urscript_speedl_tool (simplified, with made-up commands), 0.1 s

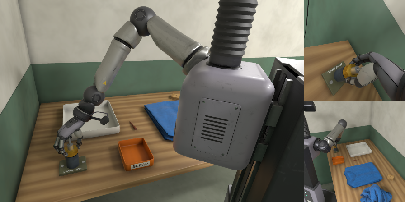R -245 448 525, 0 100 0, -80 0 -60, 33, tips 7 16 104, 22 60 105, 5 64 106, -9 36 47. Base. Camera 526, 3 43 90, 100 -7 0

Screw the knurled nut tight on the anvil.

speedl(in_tool([0.000, 0.000, 0.000, 0.00, 0.00, 0.00]), a=5)
rq_move(151)
set_thumb([-0.002, -0.022, 0.000])
set_index([0.001, 0.011, 0.001])
set_middle([-0.001, 0.012, 0.001])
set_ring([0.000, 0.000, 0.000])
set_base([0.000, 0.000, 0.00])
